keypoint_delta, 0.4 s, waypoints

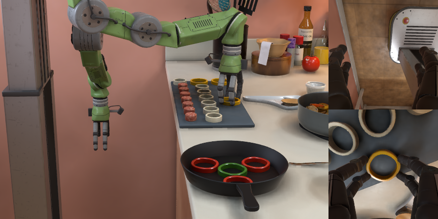R 220 512 1688, 0 100 0, 39 0 92, 51, tips 18 -34 146, 18 33 147, -18 34 147, -18 -34 146. L -249 777 1979, 0 100 0, 4 0 -100, 126, tips 18 74 147, 18 -74 147, -18 -74 147, -18 74 147. Base. Camera 1455, 0 31 95, 100 0 0

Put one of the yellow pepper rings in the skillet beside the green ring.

R500484498507501515495501487t500505499i500493499m500493499r500508499 L500500500500500500500500500 B500500500
